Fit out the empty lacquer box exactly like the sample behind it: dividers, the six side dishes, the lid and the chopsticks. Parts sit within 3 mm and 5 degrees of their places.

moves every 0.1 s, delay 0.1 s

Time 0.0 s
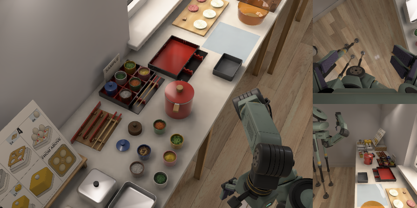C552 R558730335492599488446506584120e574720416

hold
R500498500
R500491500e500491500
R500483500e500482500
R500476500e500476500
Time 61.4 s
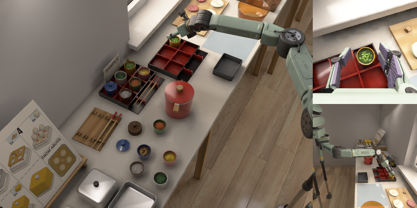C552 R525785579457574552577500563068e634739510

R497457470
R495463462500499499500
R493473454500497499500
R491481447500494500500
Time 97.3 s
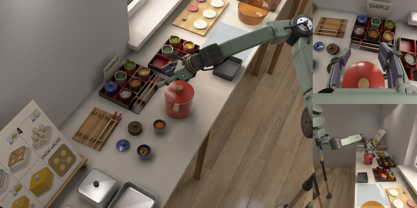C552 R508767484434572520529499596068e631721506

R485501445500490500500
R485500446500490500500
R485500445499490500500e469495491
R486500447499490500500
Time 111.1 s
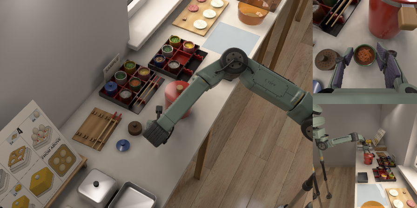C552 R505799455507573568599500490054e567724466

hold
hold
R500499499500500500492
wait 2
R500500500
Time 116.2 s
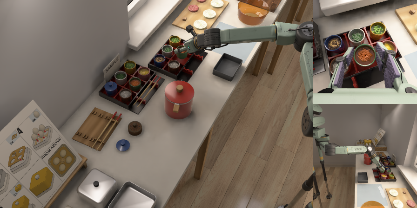C552 R532789555457573553578499563054e647732509

R500516501
R499515500
R500512500
R500509500
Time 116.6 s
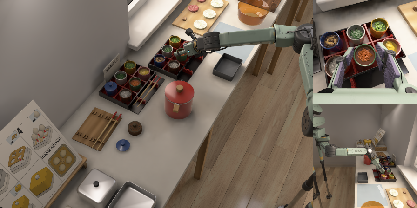C552 R532796555457573553577499564054e647736510

R500505500
hold
hold
hold
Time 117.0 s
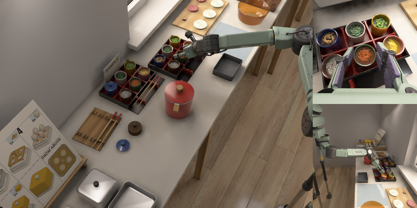C552 R532798555457573553577499564054e646737510

R500500500500500500510
R500500500500500500509
hold
hold
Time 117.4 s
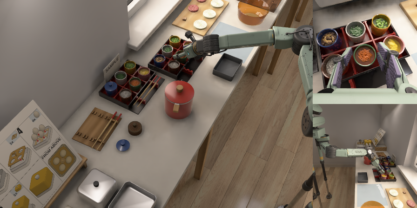C552 R532798555457573553577499564063e646737510

R501498500
R501491500
R500483500500500500471
R497476496
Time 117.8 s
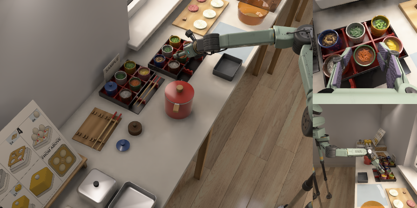C552 R532794555457573553577499564060e647735510

R494473491
R487470480
R481470469500499500500e485478496
R474479459500497500500
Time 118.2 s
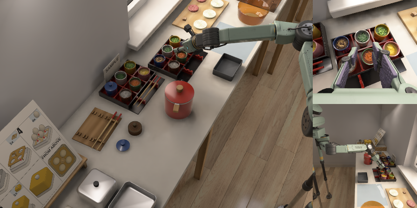C552 R528782548456573553577499564034e644728509

R470491454499496499500
R466498451499494499500
R467500452499493498500
R467500451499492498500
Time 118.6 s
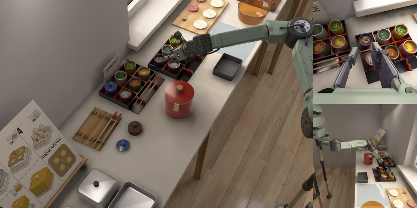C552 R515780529454574549572499570034e633725508

R467500451498492498500
R467501450498491499500
R467500451499491499500
R468500452499492499500e465497490
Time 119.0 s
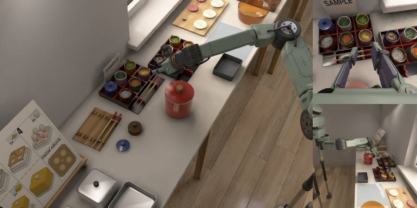C552 R501780508450576541563499578034e619726505

R467500451499492499500
R468500452499492498500
R468500450498492498500
R470500450498492499500
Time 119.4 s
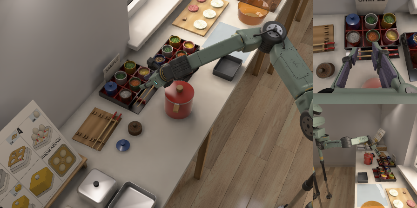C552 R488780488448578535554498584034e604725500

R472500448498491499500
R476500447499491499500
R479500446499492499500
R483501444499492499500
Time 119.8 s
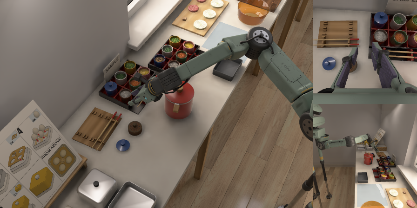C552 R478780467446580527543499590034e591726492

R486501443499493499500
R490504444499494499500
R492510446
R493524459500498500500
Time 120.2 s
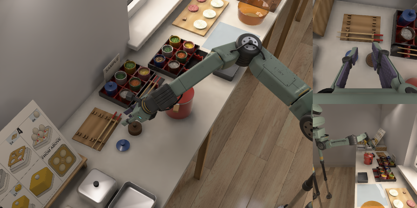C552 R473782444445581522536500593034e580727484

R493534471500499500500
R494533484
R496522491
R499510497
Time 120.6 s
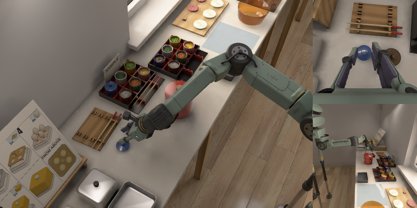C552 R471794435445581521535499594034e574733479

R500504499
hold
hold
R497503501
R495508503
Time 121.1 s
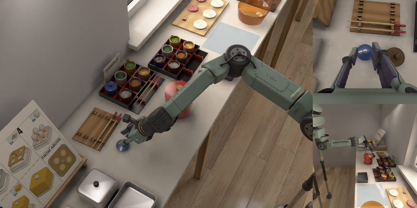C552 R471795435445581521535500594034e574734479

R495513503
R496514502
R497513501
R499511500
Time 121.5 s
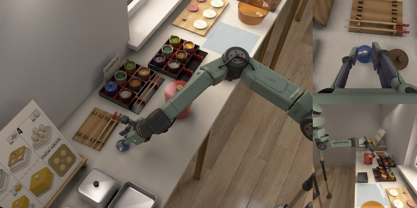C552 R469800436445581521535500594034e573737478

hold
hold
R500500500
R500500500499500500475
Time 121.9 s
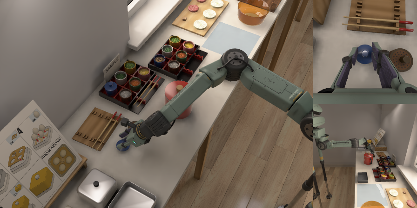C552 R469802436445581521535500594034e573738478

hold
hold
hold
hold
